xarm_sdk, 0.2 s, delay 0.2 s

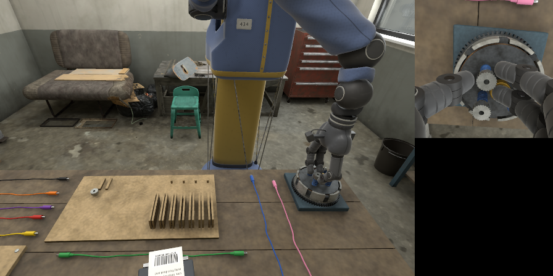R 735 152 116, 1 0 -100, -100 -5 -1, 21, tips 0 -23 177, 15 21 178, -15 21 178. Base. Camera 1228 -190 579, -82 -1 -57, -2 100 1
arm.set_servo_cartesian([735.0, 152.0, 116.0, -179.6, -0.2, -87.1])
arm.set_gripper_position(118)
arm.move_thumb(0.0, -22.5, 176.7)
arm.move_index(15.2, 21.4, 178.4)
arm.move_middle(-15.2, 20.9, 178.0)
base.move(0.0, 0.0, 0.0)

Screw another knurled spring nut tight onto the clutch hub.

arm.set_servo_cartesian([734.5, 152.2, 116.2, -179.3, -0.2, -87.8])
arm.set_gripper_position(107)
arm.move_thumb(0.0, -20.0, 176.7)
arm.move_index(15.2, 18.4, 178.4)
arm.move_middle(-15.2, 18.6, 178.1)
